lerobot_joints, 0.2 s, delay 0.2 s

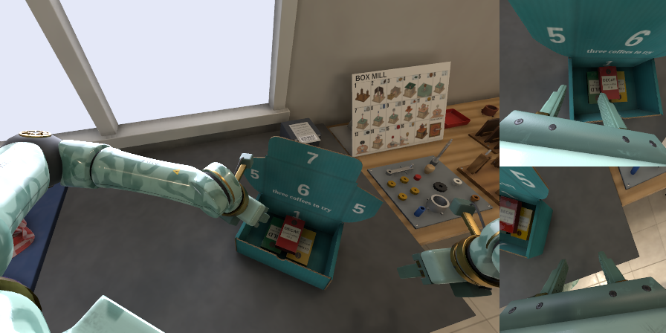R joints 62 52 -74 120 86 -94 65, 432 -193 151, 24 13 -96, 50 -87 1, 57. L joints 63 51 -87 125 56 -82 92, 436 165 128, 48 -14 -86, -24 -97 2, 59. Torso joints 372. Base. Head 25 46. Camera 128 33 630, 63 29 -72, 42 -91 0
{"right_j1.pos": 61.5, "right_j2.pos": 51.7, "right_j3.pos": -73.6, "right_j4.pos": 120.2, "right_j5.pos": 85.6, "right_j6.pos": -93.9, "right_j7.pos": 64.5, "right_grip.pos": 52, "left_j1.pos": 62.6, "left_j2.pos": 50.6, "left_j3.pos": -86.9, "left_j4.pos": 125.1, "left_j5.pos": 56.2, "left_j6.pos": -82.3, "left_j7.pos": 92.1, "left_grip.pos": 54, "t1.pos": 372.0, "forward.pos": 0.0, "left.pos": 0.0, "turn_left.pos": 0.0, "pan.pos": 24.6, "tilt.pos": 45.9}

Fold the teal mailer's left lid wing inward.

{"right_j1.pos": 61.2, "right_j2.pos": 52.1, "right_j3.pos": -72.6, "right_j4.pos": 120.1, "right_j5.pos": 85.3, "right_j6.pos": -91.8, "right_j7.pos": 60.8, "right_grip.pos": 52, "left_j1.pos": 70.6, "left_j2.pos": 71.9, "left_j3.pos": -95.4, "left_j4.pos": 119.7, "left_j5.pos": 63.8, "left_j6.pos": -36.5, "left_j7.pos": 31.9, "left_grip.pos": 54, "t1.pos": 371.8, "forward.pos": 0.0, "left.pos": -0.1, "turn_left.pos": 0.0, "pan.pos": 24.6, "tilt.pos": 45.9}
